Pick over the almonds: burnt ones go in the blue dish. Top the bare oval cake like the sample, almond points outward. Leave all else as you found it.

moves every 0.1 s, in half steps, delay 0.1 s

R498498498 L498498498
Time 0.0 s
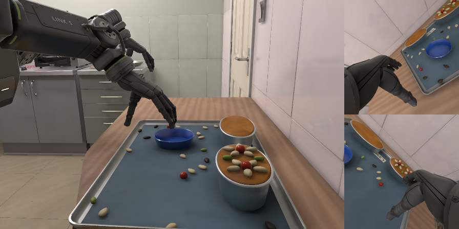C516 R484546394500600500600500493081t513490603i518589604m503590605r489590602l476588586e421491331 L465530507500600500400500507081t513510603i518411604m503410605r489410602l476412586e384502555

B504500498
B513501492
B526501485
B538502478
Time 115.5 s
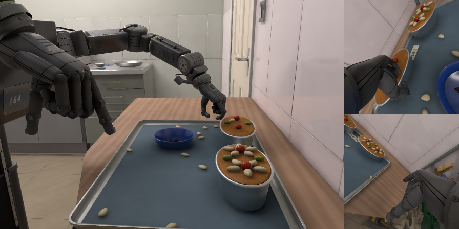C516 R465527331500600500600500493061t512489603i513589604m505536562r492533555l482533550e379504295 L526567462501600500427500569014t514479590i515442592m505464562r492466555l482466548e459502529

L340514458500580502500
L340516458500582502500
L340518458498582502500e482512513
L340522458498578502500e491510508
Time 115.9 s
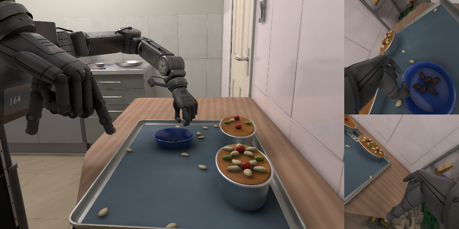C516 R465527331500600500600500493061t512489603i513589604m505536562r492533555l482533550e379504295 L498570454501600501468499595015t514480590i514442592m505464562r492466555l482467550e452505536

L342528458498574502500e500512502
L353534462498564502500e507512495
L368538467498554502500
L400540476500538502500
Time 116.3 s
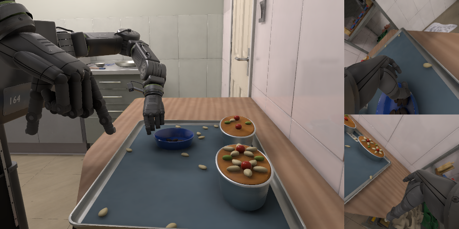C516 R465527331500600500600500493061t512489603i513589604m505536562r492533555l482533550e379504295 L474574447501600500507500600015t514480590i514442592m505464562r492466555l482467550e452507536

L432536484500526502500
L464526492
L483514497
hold
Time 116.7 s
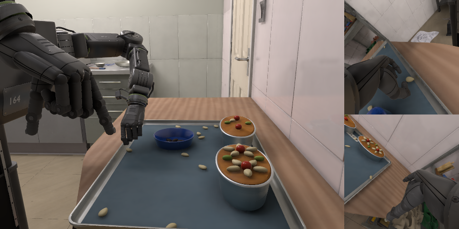C516 R465527331500600500600500493061t512489603i513589604m505536562r492533555l482533550e379504295 L463580445500600500521500598015t514480590i514442592m505464562r492466555l482467550e454509534

hold
hold
L496510503500506500500
L496522503500512500500
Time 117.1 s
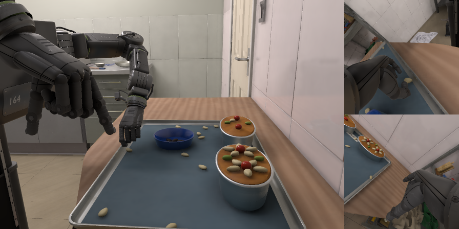C516 R465527331500600500600500493061t512489603i513589604m505536562r492533555l482533550e379504295 L462580445500600500522500598015t514480590i514442592m505464562r492466555l482467550e455509534

L496530503500514500500
L498530502t500497500i500503500
L498526502500506500500t500495500i500505500
L498518500i500505500
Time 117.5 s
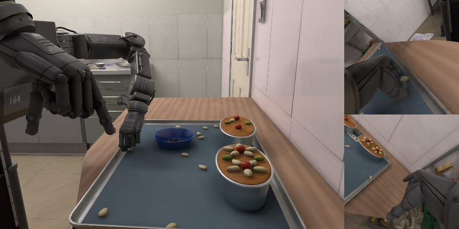C516 R465527331500600500600500493061t512489603i513589604m505536562r492533555l482533550e379504295 L462585445500600500528500596013t514478590i514443592m505464562r492466555l482467550e456511533

Li501505500
Lt500498500i501505500
Li501505500
L498500502t500498500i500505500
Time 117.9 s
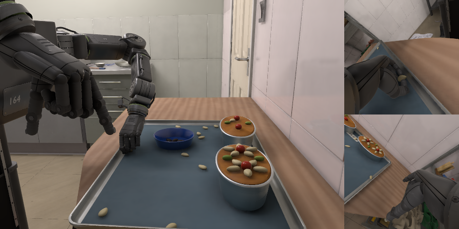C516 R465527331500600500600500493061t512489603i513589604m505536562r492533555l482533550e379504295 L462587445500600500529500596005t514474591i515450592m505464562r492466555l482467550e457512532

Lt500502500i500501500
Lt500499499i500502499m500500499r500500499l501500499
Lm500500498r500500498l501500498
L498498500t500497499i500503499m500500497
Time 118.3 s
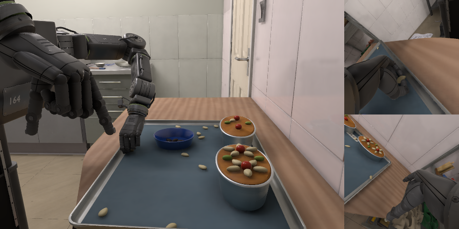C516 R465527331500600500600500493061t512489603i513589604m505536562r492533555l482533550e379504295 L462587445500600500529500596005t514474590i515451592m505464561r492466555l482467549e457512532

L498486500r500500498l500500498
L502472502500496500500m500500498
L520456500500486500500t500497499i500503499r499499498
L545448500500472500500m500500499l500499499
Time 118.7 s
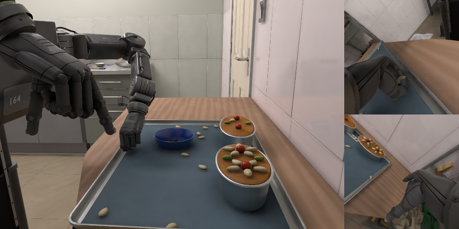C516 R465527331500600500600500493061t512489603i513589604m505536562r492533555l482533550e379504295 L463583445500600501527500596003t514474590i515452592m505464558r492466552l482467547e456511533

L575446499500454498500e494476509
L600450500500438498500e498474500
L614456500498426498500e505476493
L616464499498422500500
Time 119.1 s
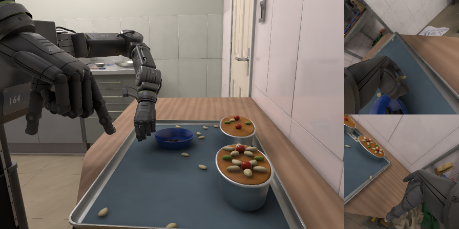C516 R465527331500600500600500493061t512489603i513589604m505536562r492533555l482533550e379504295 L475576445500600501502499600003t514474590i515453592m505464558r491466551l482466546e455508534

L613470498498418500500
L609474498500418498500
L608478499500418498500t501498500
L606480499500418498500t500498500i500502499
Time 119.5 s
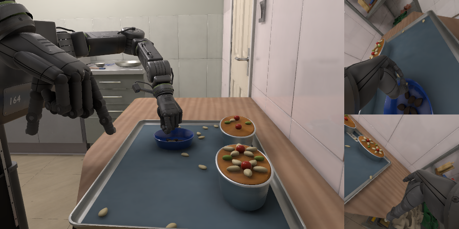C516 R465527331500600500600500493061t512489603i513589604m505536562r492533555l482533550e379504295 L494571444499600500458499591000t514471589i516455591m505464558r491466551l482466546e457505532

L601482498500420498500t500499501i500501501m500500505r500501504l500501504
L573486499500440498500t500496501i500503501
Lt500496501
Lt500495501
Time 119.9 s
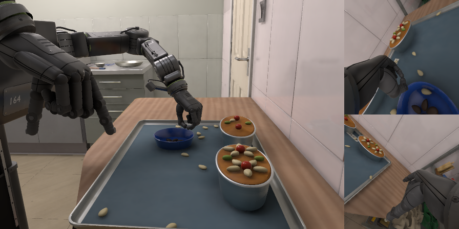C516 R466527331500600500600500493061t512489603i513589604m505536562r492533555l482533550e379504295 L509569444499600500426499567000t515469590i516456592m506464562r491467555l482467550e462505527

L502498502t500495500
Lt500499499i500503499
Lt501498498i501504498m500500498r500499498l501500498
Li501504497r500500498
L501498508500498500500t500499499i500500498
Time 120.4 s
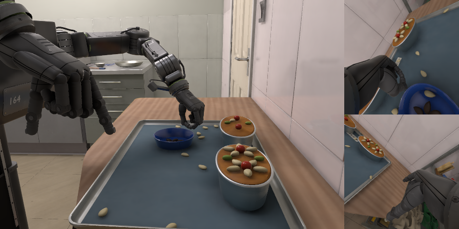C516 R465527331500600500600500493061t512489603i513589604m505536562r492533555l482533550e379504295 L510569444500600500424500565000t515467591i516458592m506464561r491466554l482467549e463505526

L508498519500496500500t500506500i499493500m499500500r500500501l500500501
L517496538500492500500t499511501i498486500m500500501
L527496556500488500500t499512500i498486500m500500502
L539496578500482500500r500500501
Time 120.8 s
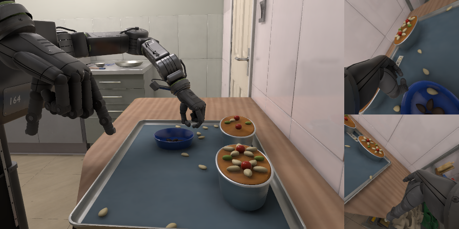C516 R465527331500600500600500493061t512489603i513589604m505536562r492533555l482533550e379504295 L512568447499600500422500563005t514473591i515449592m505464561r491466555l482467550e461505527

L549496599500474500500
L555496612500466500500
L560496619502462498500e467498528
L561498623502458498500
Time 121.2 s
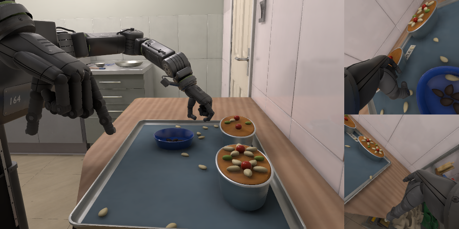C516 R465527331500600500600500493061t512489603i513589604m505536562r492533555l482533550e379504295 L520568463499600499414500551014t514479590i514442591m505464563r491466555l482467550e456506533

L563500625502458498500
L561508623502458500500
L560520619502460500500
L554538606502464500500
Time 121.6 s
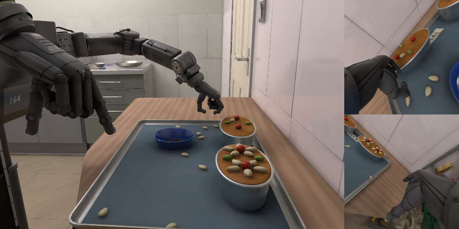C516 R465527331500600500600500493061t512489603i513589604m505536562r492533555l482533550e379504295 L530568483500600500404500529014t514479590i514442591m505464563r491466555l482467550e452506536

L544554587502470498500
L529560560502478498500
L514554534500484500500e514512489
L504538513e514504489
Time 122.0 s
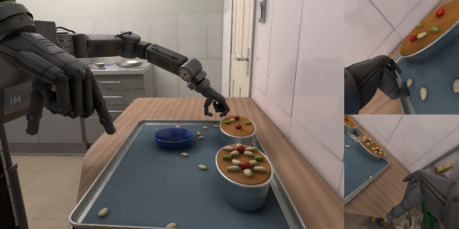C516 R465527331500600500600500493061t512489603i513589604m505536562r492533555l482533550e379504295 L538577497500600500401500513014t514479590i514442591m505464563r491466555l482467550e452509536

Le509502492
L498506500502498498500
hold
hold
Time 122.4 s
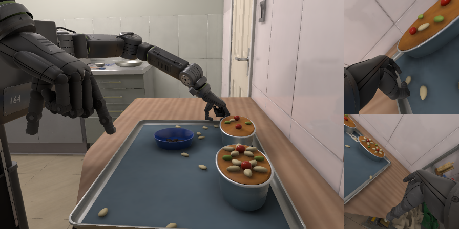C516 R465527331500600500600500493061t512489603i513589604m505536562r492533555l482533550e379504295 L538580498500600500401500510014t514479590i514442591m505464563r491466555l482467550e453510535

L498498500500500500500
hold
hold
hold
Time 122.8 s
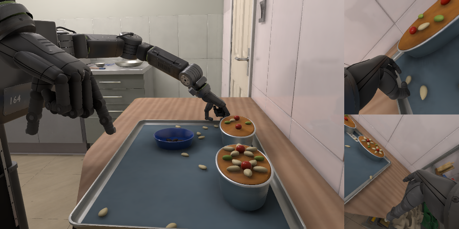C516 R465527331500600500600500493061t512489603i513589604m505536562r492533555l482533550e379504295 L538580498500600500401500510014t514479590i514442591m505464563r491466555l482467550e453510535

hold
L498510500500502500500
L498522500
L496530501500504500500
L496530501t501497500i500502500
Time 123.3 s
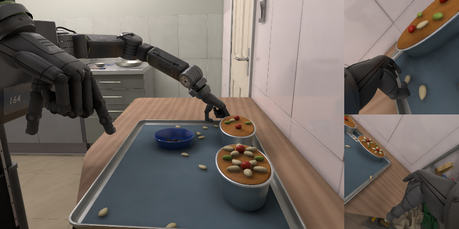C516 R465527331500600500600500493061t512489603i513589604m505536562r492533555l482533550e379504295 L538583498500600500401500511014t514479590i514442591m505464563r491466555l482467550e454511534

L498524500t501495500i501505500
L498518498
Li500505500
Li500505500
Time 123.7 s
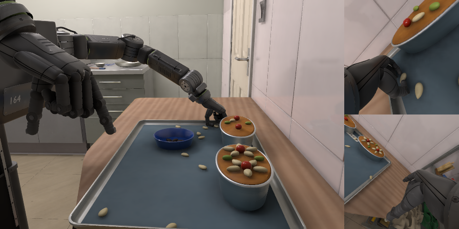C516 R465527331500600500600500493061t512489603i513589604m505536562r492533555l482533550e379504295 L538587498500600500401500512007t514475590i515447591m505464563r491466555l482467550e455512534

Lt500499500
Lt500498500i501505500
Lt500501500i500501500
Lt500499499i500501499m500500498r500500499l500500499
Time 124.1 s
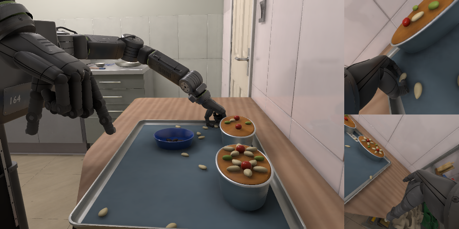C516 R465527331500600500600500493061t512489603i513589604m505536562r492533555l482533550e379504295 L538587497500600500401500512005t514474591i515450592m505464563r491466555l482467550e455512534

Lm500500497r500500498l500500498
L498498500t500497498i500502499
L498488500m500500497r500500498l501500498
L498476500500498500500r500499498l501499498
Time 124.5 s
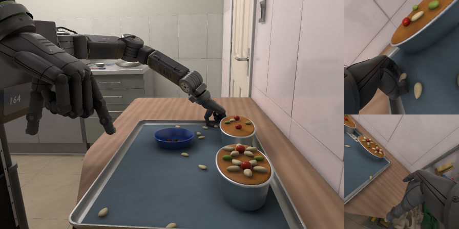C516 R465527331500600500600500493061t512489603i513589604m505536562r492533555l482533550e379504295 L538587498500600500401500512005t514474590i515450591m505464560r492466553l482467548e455512534

L500458498500486500500t501498500
L501444492500472500500i500503499m500499499
L503434481500454500500r500500499
L507430470500442500500e527476479
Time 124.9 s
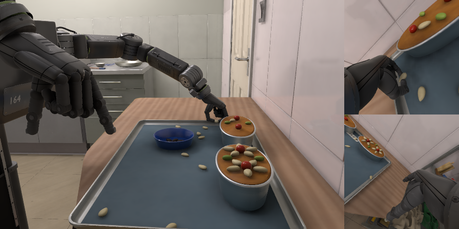C516 R465527331500600500600500493061t512489603i513589604m505536562r492533555l482533550e379504295 L538579497500600500400500500005t515474590i515451591m506463558r492466552l482466547e454510534

L512434457500432500500e543476460
L515442448502426498500e557476445
L517452440502424500500
L518460434502424500500e572476414
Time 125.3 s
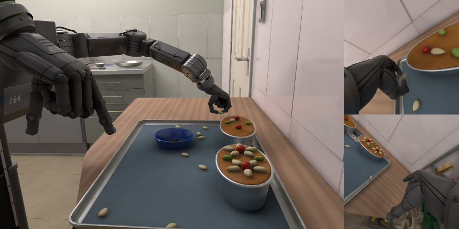C516 R465527331500600500600500493061t512489603i513589604m505536562r492533555l482533550e379504295 L541569489500600500408500461005t515474590i515451591m506463557r492466551l482466546e462506527

L520468431500430500500e570466404
L516476434500440500500e563460401
L515490447502454500500e547468414
L509500462502468500500e534482433
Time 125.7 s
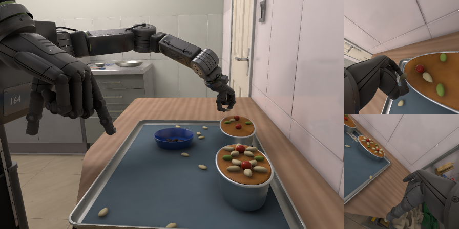C516 R466527331500600500600500493061t512489603i513589604m505536562r492533555l482533550e379504295 L544565478500600500428500431005t515474590i515451591m506463557r492466551l482466546e472501512

Le521492458
L502502491500492500500
hold
L498500502
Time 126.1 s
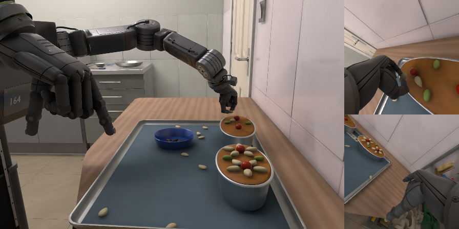C516 R465527331500600500600500493061t512489603i513589604m505536562r492533555l482533550e379504295 L545566475500600500433500426005t515474590i515451591m506463557r492466551l482466546e474500507

L498500502
hold
L498504500
L496514501
L496522503e503502493
L496526503e504496489
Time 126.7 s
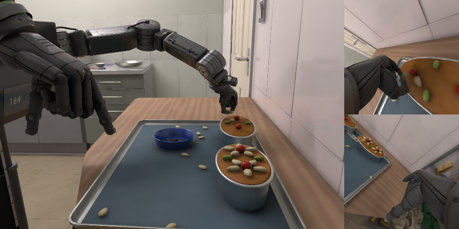C516 R465527331500600500600500493061t512489603i513589604m505536562r492533555l482533550e379504295 L545567475500600500433500426005t515474590i515451591m506463557r492466551l482466546e475500507

L496522503t500499500i500501500
L496516501t499500500i500501500
L496510501t500501500i500499500
L498506500t500502500i500498500
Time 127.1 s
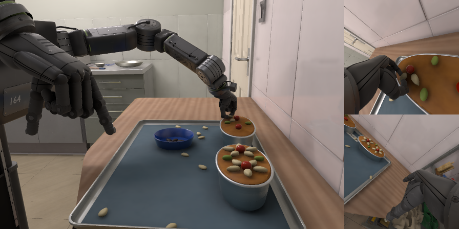C516 R465527331500600500600500493061t512489603i513589604m505536562r492533555l482533550e379504295 L545571476500600500433500426006t515474591i515450592m506463557r492466551l482466546e475500506

Lt501503500i500497500
Lt500503500i499497500
L498492502i499496500
L498482502
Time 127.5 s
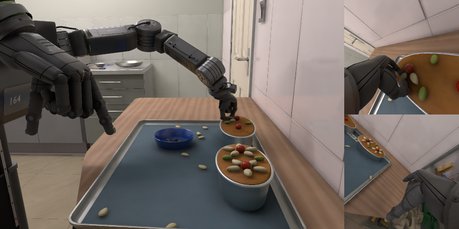C516 R465527331500600500600500493061t512489603i513589604m505536562r492533555l482533550e379504295 L545572476500600500433500426010t515478591i515448591m506463558r492466551l482466546e475500506

L488476512500504498500i500497500m500500501r500500501l500500501
L470478528500510498500t500499500m500500503r500500502
L450496552500522500500i500499500r500501502l500501502
L434518571500534500500m500501503r500500502l500501502
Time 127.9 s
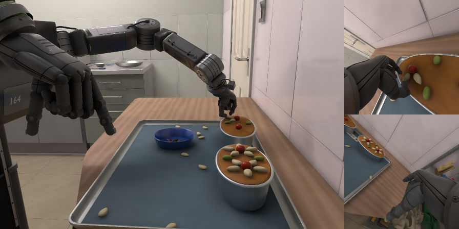C516 R466527330500600500600500493061t512489603i513589604m505536562r492533555l482533550e379504295 L543569477500600500432500427012t514478591i515444591m506463559r492466552l482466547e474499509

L425540579500540500500t500501500i500499500r500500502l500501502e433512600
L424552575500540500500m500500502e428518594
L437552558498534500500r500500502l500500501e438530574
L455548541498524502500r500500501e453534553
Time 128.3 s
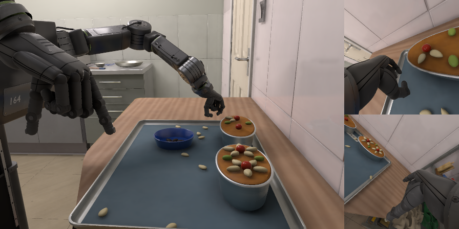C516 R465527331500600500600500493061t512489603i513589604m505536562r492533555l482533550e379504295 L533573489501600501419501442012t514478591i515443591m506464562r492466554l482467549e463500525

L474534525500514502500
L488520512
L495508505
hold
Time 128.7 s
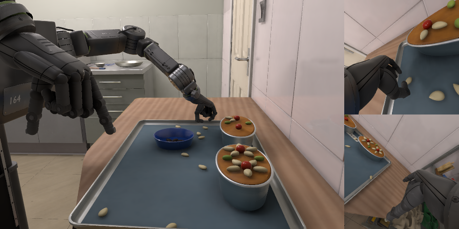C516 R465527331500600500600500493061t512489603i513589604m505536562r492533555l482533550e379504295 L527580494500600500413500451013t514478591i515443591m506463562r492466555l482467550e457504531

hold
hold
L498510500500496500500
L498520500500492498500
L498530500500492498500
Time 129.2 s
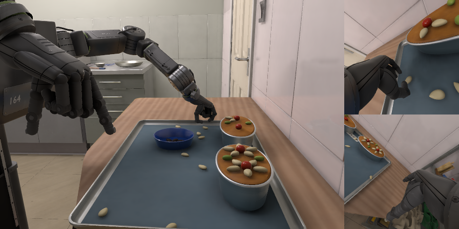C516 R465527331500600500600500493061t512489603i513589604m505536562r492533555l482533550e379504295 L527581494500600500413500451013t514478591i515443591m506463562r492466555l482467550e457504531

L498530500500492500500t500497500i500503500
L498524500t500495500i500505500
L498516500
Li500505500
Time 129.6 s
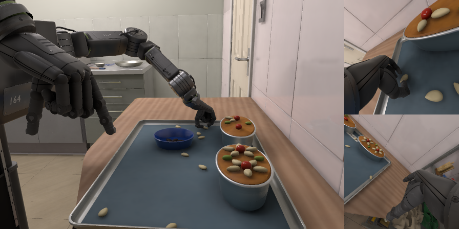C516 R465527331500600500600500493061t512489603i513589604m505536562r492533555l482533550e379504295 L527586494500600500415500447010t514476591i515445592m506463562r492466555l482467550e459506530

L498504500t500498500i500505500
Li501505500
L498498500t500501499i500501499
L498490500t501498498i501503498m500500498r500500498l501500499e495506507
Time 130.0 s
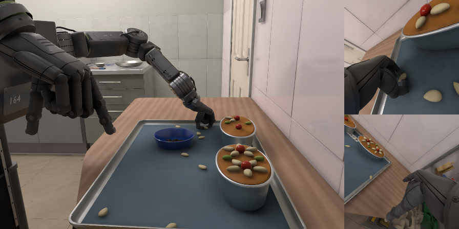C516 R465527331500600500600500493061t512489603i513589604m505536562r492533555l482533550e379504295 L527587494500600500415500447005t514474591i515450592m506463562r492466555l482467550e460507529

L498476500m500500497l501500498e490504510
L499452496500502498500t501496499i501504499r500500497
L504432487t500496499m500500497l500500498
L514418465500506500500m500500497r500500498l500500498
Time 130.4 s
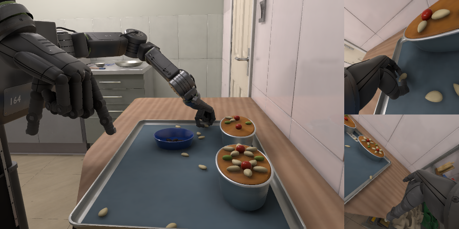C516 R466527331500600500600500493061t512489603i513589604m505536562r492533555l482533550e379504295 L527584494500600500415500447005t515474590i516451591m506463560r492466553l482467548e458507531

L525414438500508500500t500496499i500504499r500500498e529460468
L539424412500512500500t500495498m500500497r500500498l500500498e547460447
L546440394500512500500r500500498e562466426
L552458383500512500500e565476413
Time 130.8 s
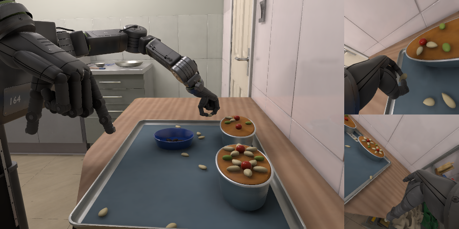C516 R465527331500600500600500493061t512489603i513589604m505536562r492533555l482533550e379504295 L530571486500600500413500450004t515474590i515451592m506463557r492466551l482467546e461502527

L553470379500512500500e566484403
L550482385500510500500i501504498m500500499r500499499l500499499
L543490399500510498500
L531502423
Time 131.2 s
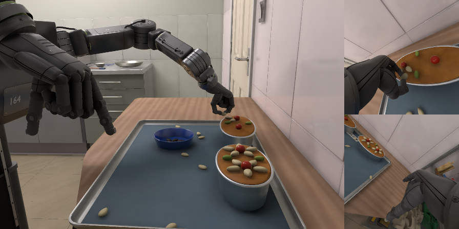C516 R465527331500600500600500493061t512489603i513589604m505536562r492533555l482533550e379504295 L539565467500600501410500456003t514473590i515452592m506463555r492466550l482467545e472499513

L521508447498504498500
L509510474t501495498r499499499
hold
L500502498
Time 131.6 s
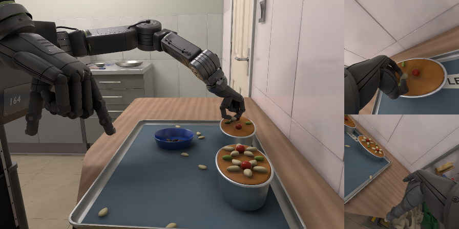C516 R465527330500600500600500493061t512489603i513589604m505536562r492533555l482533550e379504295 L544566456500600500409500459003t514473590i516452591m506463554r492465549l482466544e476500504

hold
hold
L499508504500510500500
L499518506500516500500
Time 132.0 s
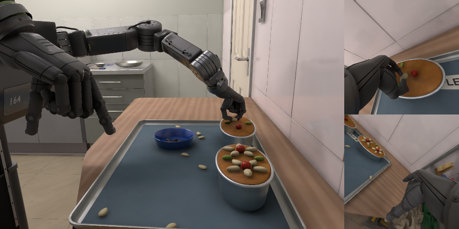C516 R465527331500600500600500493061t512489603i513589604m505536562r492533555l482533550e379504295 L544566455500600500409500459003t515473591i516452591m506463554r491465548l482466544e476500503

L497526507500518500500
L497526507500514500500t501497499i500503499
L499520504t500499500i500501500
L498514502500504500500t500501500i500499500
